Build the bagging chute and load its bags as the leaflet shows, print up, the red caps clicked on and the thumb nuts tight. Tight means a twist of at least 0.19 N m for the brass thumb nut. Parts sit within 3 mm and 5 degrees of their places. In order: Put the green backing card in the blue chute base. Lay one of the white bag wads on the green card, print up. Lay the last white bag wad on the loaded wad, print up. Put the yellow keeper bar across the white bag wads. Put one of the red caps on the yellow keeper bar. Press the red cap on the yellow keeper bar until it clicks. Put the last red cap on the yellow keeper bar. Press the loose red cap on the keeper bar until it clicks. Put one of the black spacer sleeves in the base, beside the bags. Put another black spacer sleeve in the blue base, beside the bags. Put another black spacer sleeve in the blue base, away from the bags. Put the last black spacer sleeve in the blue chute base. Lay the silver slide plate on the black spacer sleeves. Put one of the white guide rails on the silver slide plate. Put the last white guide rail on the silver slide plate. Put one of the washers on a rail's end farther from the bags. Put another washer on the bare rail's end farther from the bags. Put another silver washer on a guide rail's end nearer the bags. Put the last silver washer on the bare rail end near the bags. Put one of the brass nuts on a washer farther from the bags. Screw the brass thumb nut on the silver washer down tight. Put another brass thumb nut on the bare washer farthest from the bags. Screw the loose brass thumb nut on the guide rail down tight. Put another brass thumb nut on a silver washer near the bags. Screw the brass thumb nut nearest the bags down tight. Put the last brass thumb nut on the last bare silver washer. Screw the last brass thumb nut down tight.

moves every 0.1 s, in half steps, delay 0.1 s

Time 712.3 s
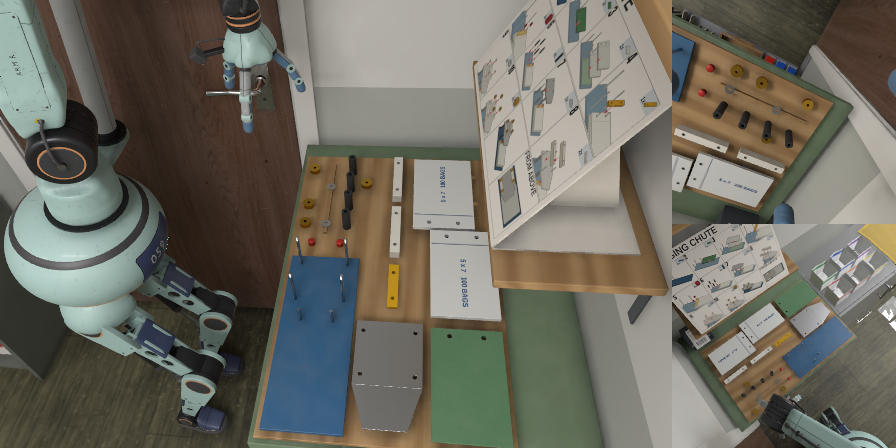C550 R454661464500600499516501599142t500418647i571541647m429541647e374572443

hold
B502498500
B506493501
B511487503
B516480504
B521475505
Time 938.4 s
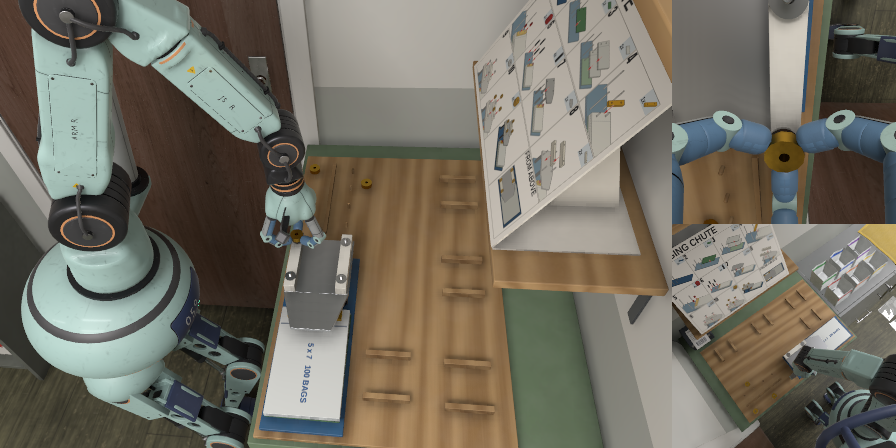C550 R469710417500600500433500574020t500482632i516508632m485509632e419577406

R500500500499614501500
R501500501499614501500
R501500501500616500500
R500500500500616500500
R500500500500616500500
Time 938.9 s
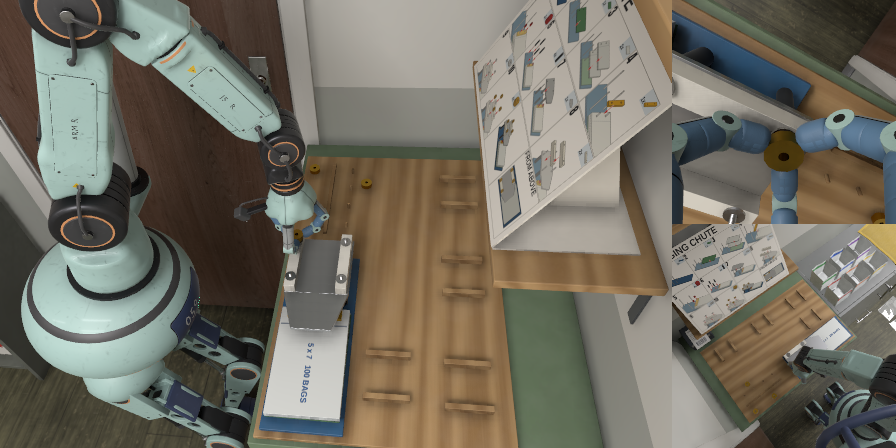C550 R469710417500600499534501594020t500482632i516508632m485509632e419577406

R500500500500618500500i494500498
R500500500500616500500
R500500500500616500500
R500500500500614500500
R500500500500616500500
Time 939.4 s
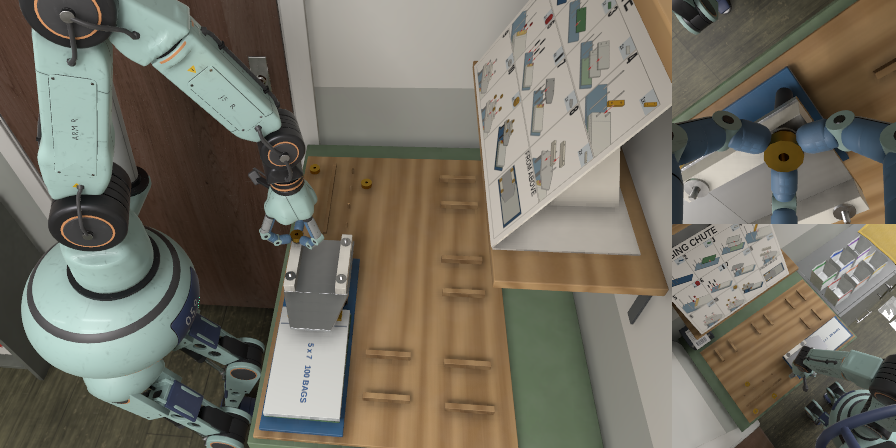C550 R469710417500600499599500512020t500482632i516509633m485509633e419577406

R500500500500616500500
R500500500500616500500m503496497
R500500500500616500500
R500500500500616500500
R500500500500616500500
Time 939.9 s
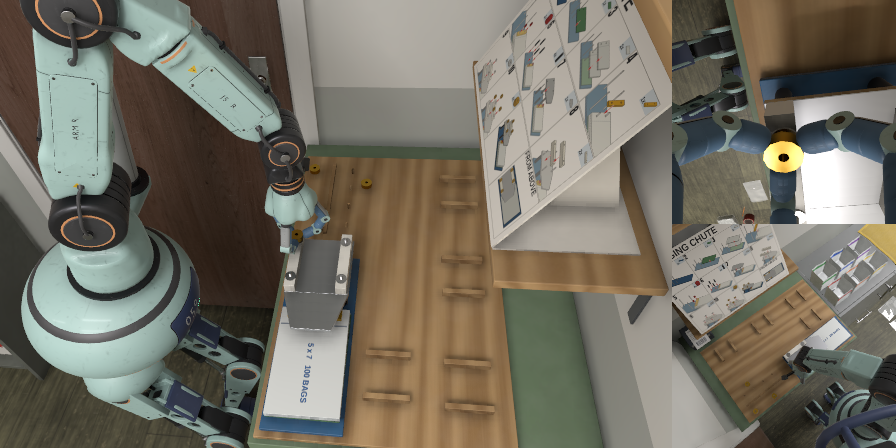C550 R469710417500600499557500418020t500482632i515509633m484508632e419577406

R500500500500618500500
R500500500500618500500
R500500500500618500500
R500500500500616500500
R499500501499616499500
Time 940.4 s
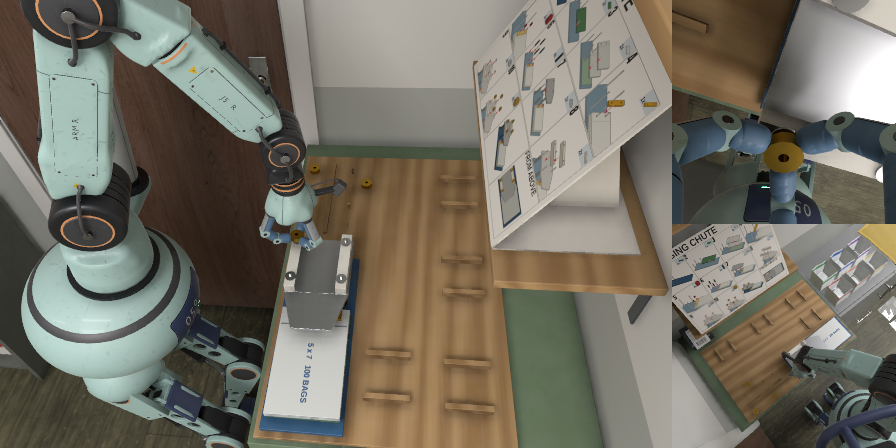C550 R469710417499600500452500412020t500482632i515509632m484508632e419577406

R499500501499610499500t500502499i497499498m504498498
R500500500500578500500t500501500i499499500m501499500
R500500500500536500500t500499500i501501500m499500500
R500500500500472500500t500497500i502502500m497501500
R500500500500418500500
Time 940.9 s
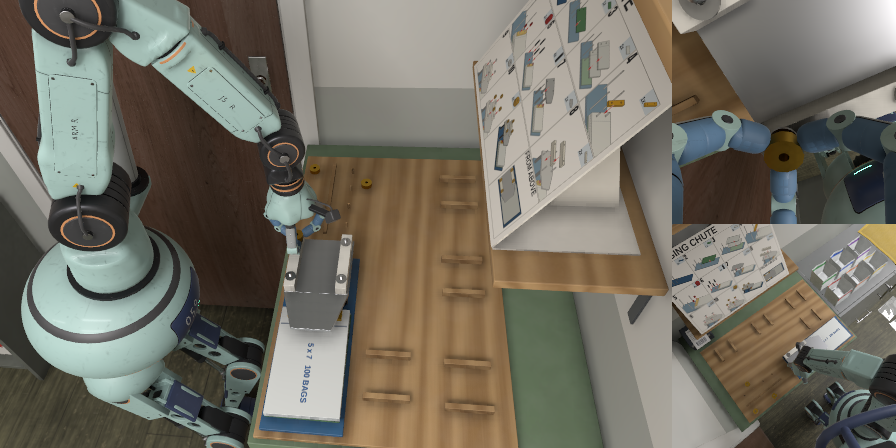C550 R469710417500600500418500443023t500480633i517510633m483509633e419577406

R500500500500394500500
R500500500500388500500i501501500
R500500500500388500500m500501500
R500500500500388500500i501500500
R500500500500388500500
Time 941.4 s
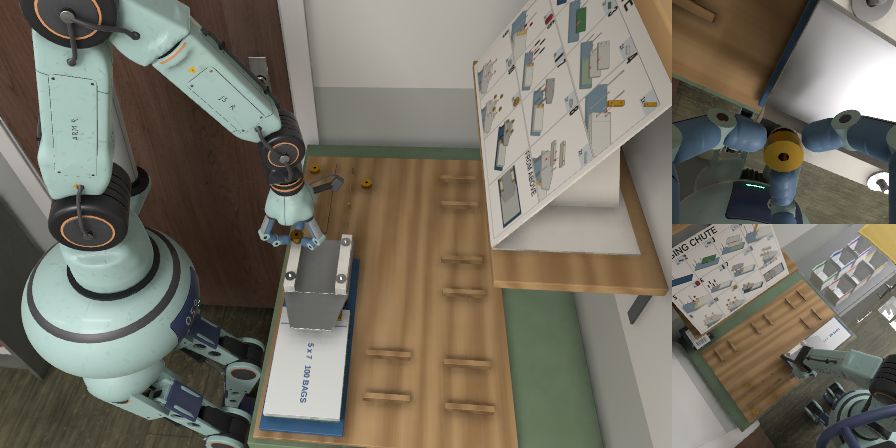C550 R469710417500600500506500400027t500479632i518511633m481510633e419577406

R500500500500390500500
R500500500500392500500
R500500500500390500500
R500500500500388500500
R500500500500388500500
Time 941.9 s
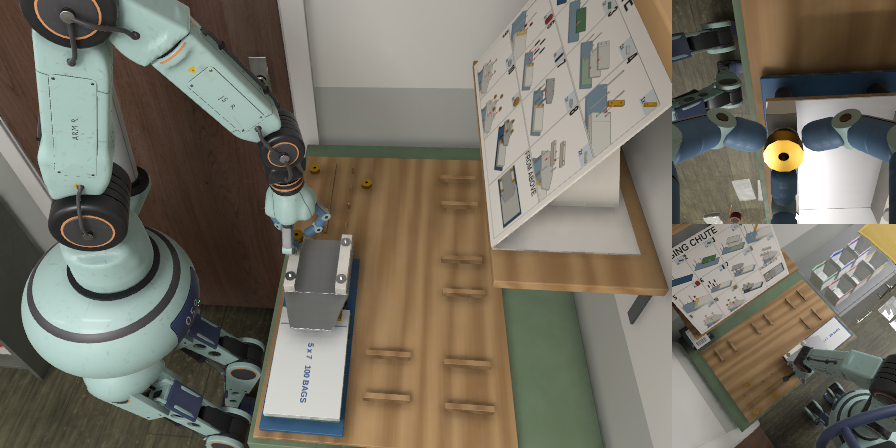C550 R469710417500600499589500455027t500479632i518511633m482511633e419577406

R500500500500390500500
R500500500500388500500
R500500500500390500500
R500500500500388500500
R500500500500390500500
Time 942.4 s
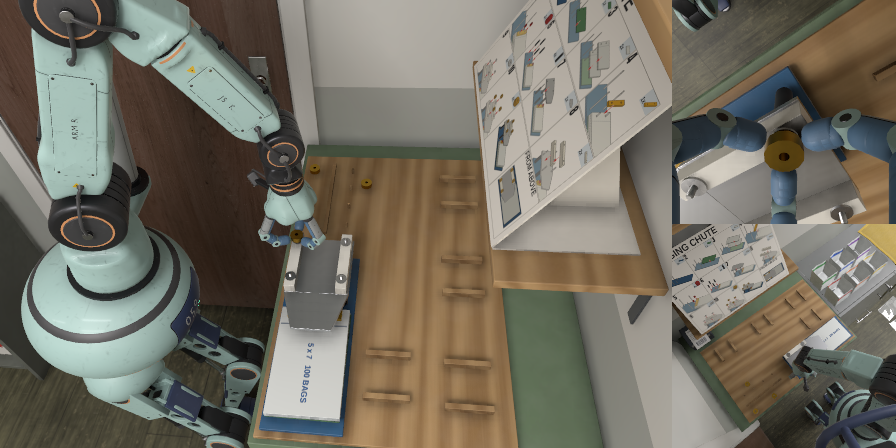C550 R469710417500600500584500555027t500479632i518511633m482511633e419577406

R500500500500390500500
R500500500500388500500
R500500500500388500500
R500500500500388500500
R500500500500388500500
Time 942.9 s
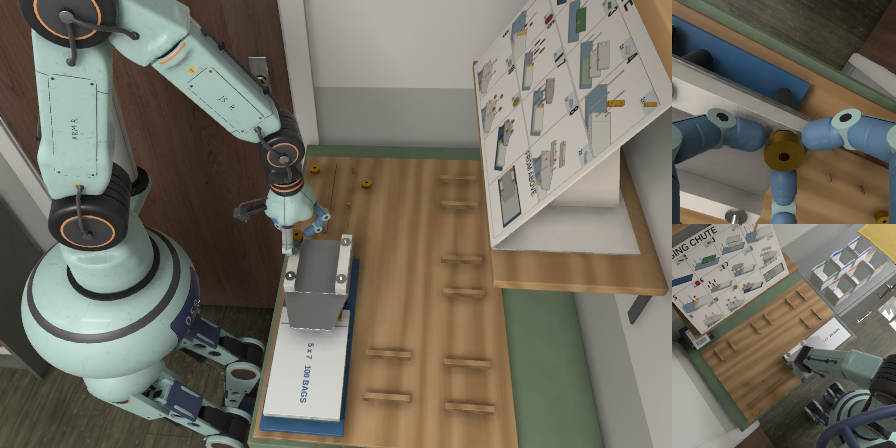C550 R469710417500600500494500600027t500479632i518511633m482511633e419577406

R500500500500390500500
R500500500500390500500
R500500500499388499500
R500500500499390499500
R500500500500390500500
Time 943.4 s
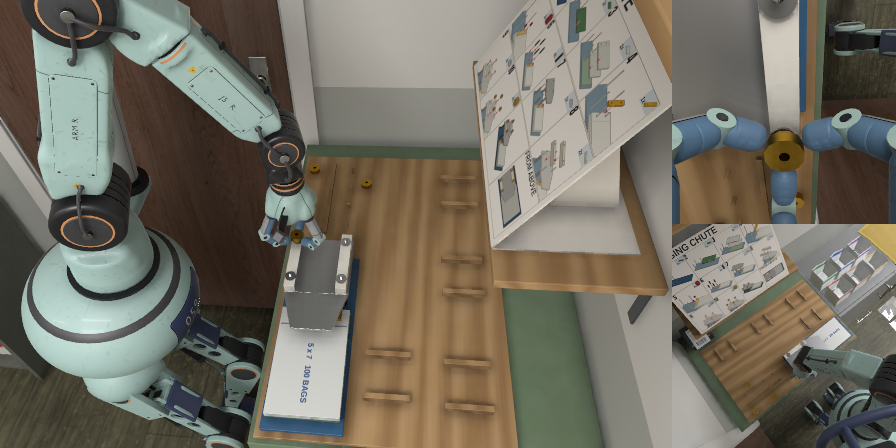C550 R469710417500600499411500545027t500479632i518511633m482511633e419577406

R500500500500398500500t500505500i495497500m504498500
R500500500500444500500
R500500500500490500500m504498500
R500500500500506500500t500500499i499499499m501499499
Rt500502498i496498497m504498497
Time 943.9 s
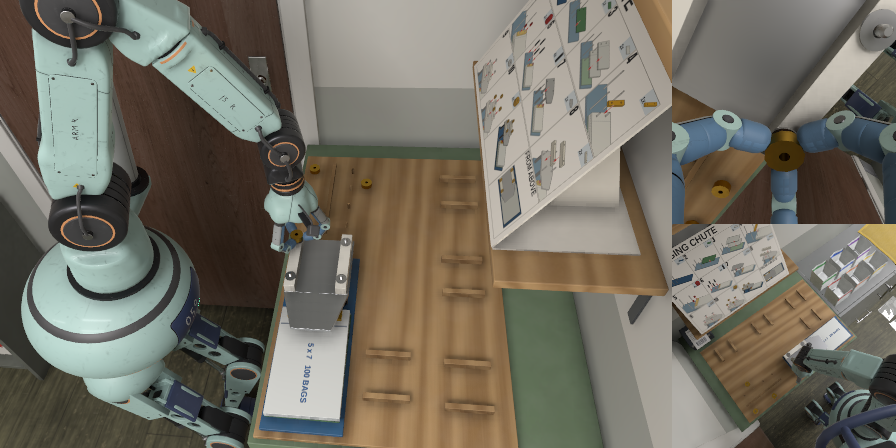C550 R469710417500600499400500503021t500482633i516509634m484509633e419577406

Ri495497496m505497496
Rt500503498
R500500500500508500500
R500500500500550500500m504498498
R500500500500592500500
R500500500500612500500
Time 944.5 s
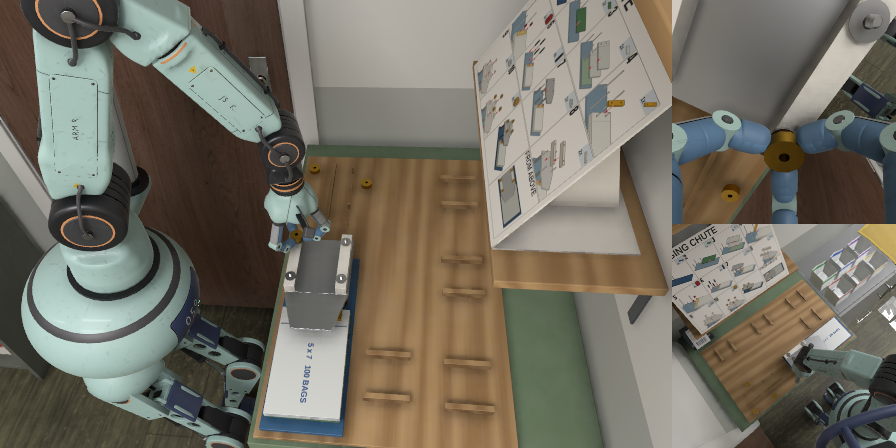C550 R469710417500600499404500528020t500482632i516508632m485509632e419577406

R500500500500618500500
R500500500500618500500
R500500500500616500500
R500500500500614500500
R500500500500616500500
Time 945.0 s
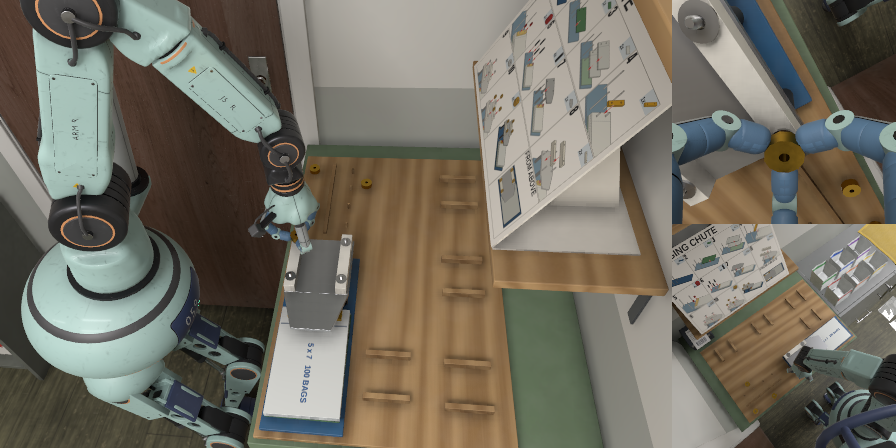C550 R469710417500600499480501598020t500482632i516508632m485509632e419577406

R500500500500618500500
R500500500500616500500i495499498m503496498
R500500500500614500500
R500500500500616500500
R500500500500616500500
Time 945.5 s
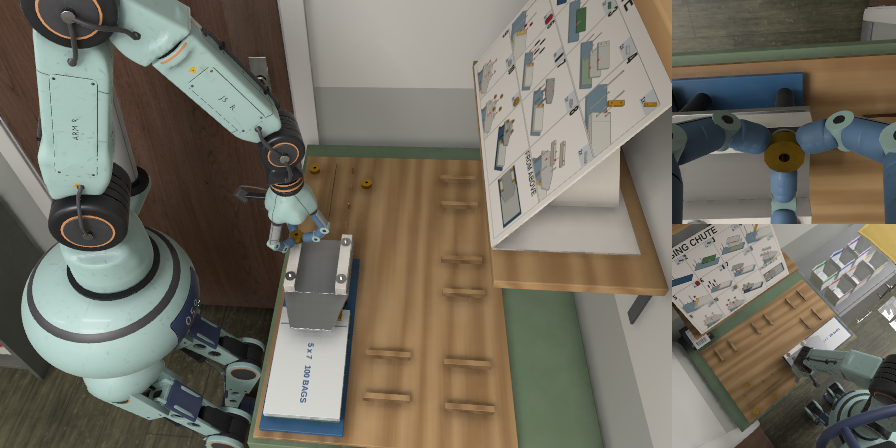C550 R469710417500600499578501562020t500482632i515509632m484509632e419577406

R500500500500616500500
R500500500500616500500
R500500500500618500500
R500500500500616500500
R500500500501614499500
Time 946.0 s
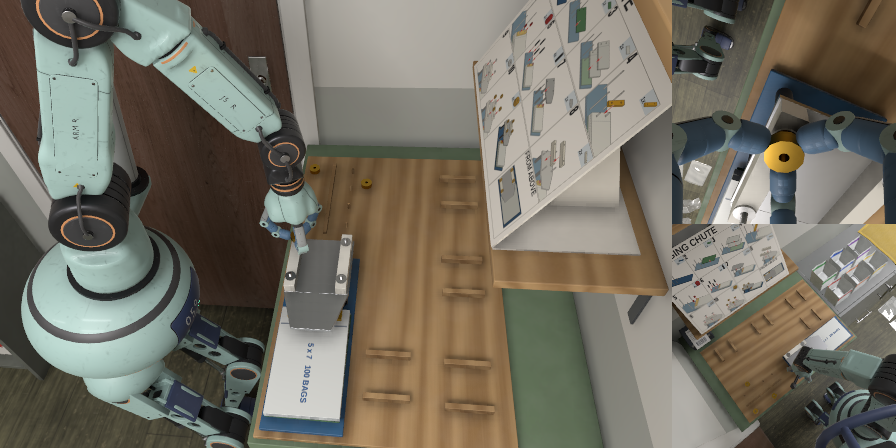C550 R469710417500600499591500458020t500482632i515509632m484508632e419577406

R500500500501614499500
R500500500500616500500
R500500500500616500500
R500500500500618500500
R500500500500618500500i496497497m504498498
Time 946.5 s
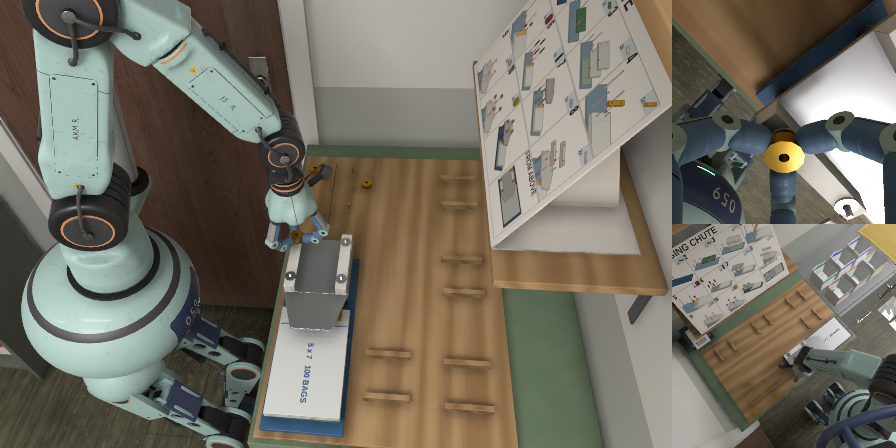C550 R469710417500600500505500400020t500482632i515509633m484508632e419577406

R500500500500616500500
R500500500500616500500
R500500500500608500500t500502499i497499498m503498498
R500500500500580500500t500501500i499500500m501499500
R500500500500538500500t500499500i501501500m499500500
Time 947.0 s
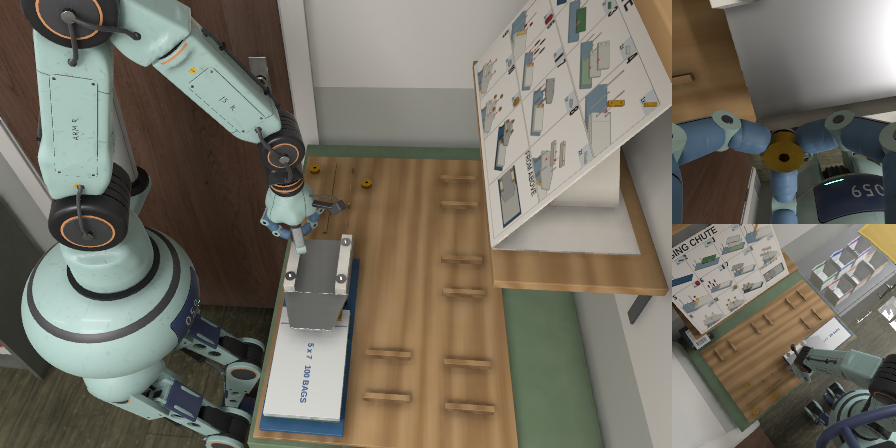C550 R469710417500600500417500445020t500482632i516508632m484509632e419577406

R500500500500472500500t500497500i502501500m497501500
R500500500500416500500
R500500500500394500500i501501500
R500500500500390500500
R500500500500388500500
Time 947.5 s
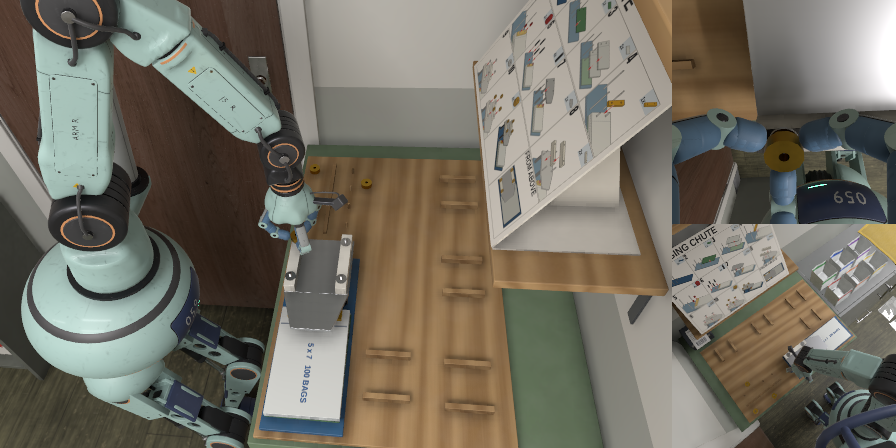C550 R469710417500600500454500411026t500479632i518510633m482510632e419577406

R500500500500388500500i501501500
R500500500500388500500
R500500500500390500500m500501500
R500500500500390500500
R500500500500390500500
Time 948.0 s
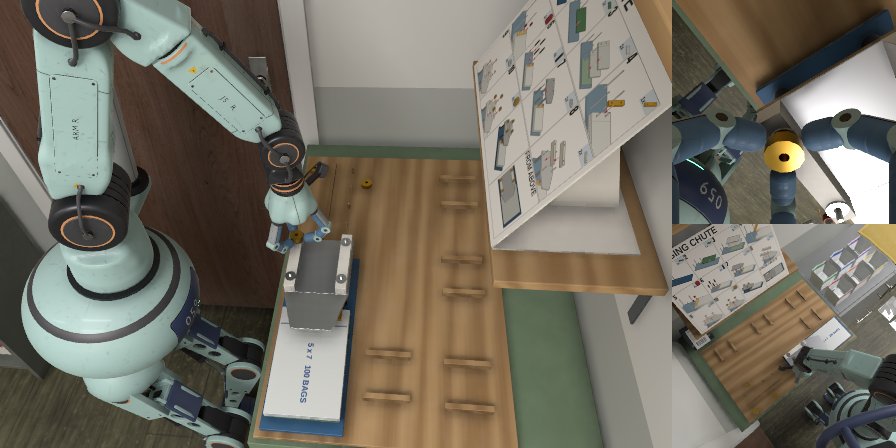C550 R469710417500600499555500417027t500478632i519511633m481510632e419577406

R500500500500390500500
R500500500500388500500
R500500500500390500500
R500500500500390500500
R500500500500390500500
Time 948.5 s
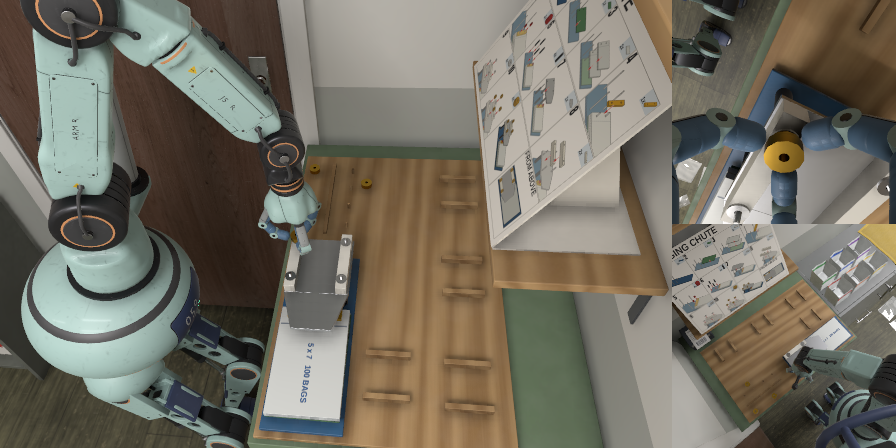C550 R469710417500600499600500506027t500478632i519511633m481511632e419577406

R500500500500390500500
R500500500500388500500
R500500500500390500500
R500500500500390500500
R500500500500388500500
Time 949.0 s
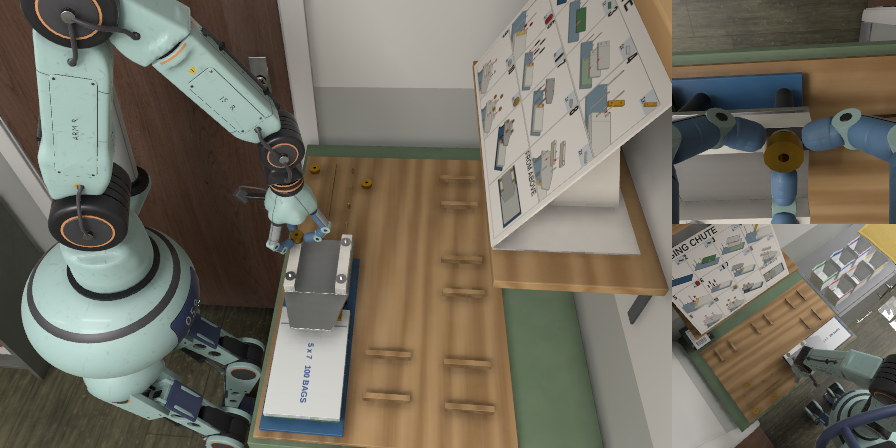C550 R469710417500600500545500589027t500478632i519511633m481511632e419577406

R500500500500388500500
R500500500500388500500
R500500500500390500500
R500500500500390500500
R500500500500390500500
